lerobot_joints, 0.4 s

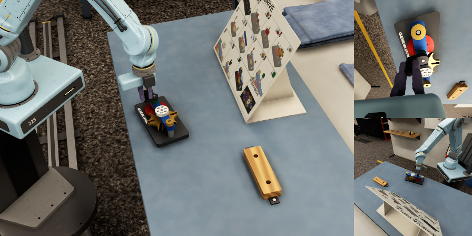R joints -25 34 -14 105 -2 49 26, 539 132 97, 0 0 -100, 55 84 0, 12. Torso joints 537. Camera 1344 -786 1064, -46 60 -66, 83 56 -7
{"j1.pos": -25.3, "j2.pos": 33.9, "j3.pos": -13.7, "j4.pos": 105.3, "j5.pos": -1.6, "j6.pos": 49.1, "j7.pos": 26.0, "grip.pos": 17, "t1.pos": 537.5}

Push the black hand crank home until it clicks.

{"j1.pos": -25.3, "j2.pos": 34.0, "j3.pos": -13.6, "j4.pos": 105.5, "j5.pos": -1.5, "j6.pos": 48.7, "j7.pos": 26.0, "grip.pos": 0, "t1.pos": 537.5}
